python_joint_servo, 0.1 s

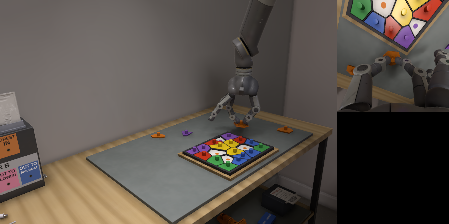R joints 6 44 -23 104 15 43 -72, 557 -220 86, 1 0 -100, 96 29 1, 9, tips 0 -17 176, 30 111 167, 0 15 179, -30 111 168. Torso joints 874. Base. Camera 136 787 487, 58 -75 -32, -80 -60 -4
arm.servo_j([0.108, 0.763, -0.394, 1.818, 0.268, 0.746, -1.264])
arm.gripper.move(0.009)
arm.move_thumb(0.000, -0.017, 0.176)
arm.move_index(0.030, 0.111, 0.167)
arm.move_middle(0.000, 0.015, 0.179)
arm.move_ring(-0.030, 0.111, 0.168)
torso.move(0.874)
base.move(0.000, 0.000, 0.000)

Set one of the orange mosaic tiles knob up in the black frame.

arm.servo_j([0.067, 0.683, -0.340, 1.960, 0.236, 0.653, -1.431])
arm.gripper.move(0.000)
arm.move_thumb(0.000, -0.014, 0.175)
arm.move_middle(0.000, 0.009, 0.177)
arm.move_ring(-0.030, 0.112, 0.167)
torso.move(0.873)
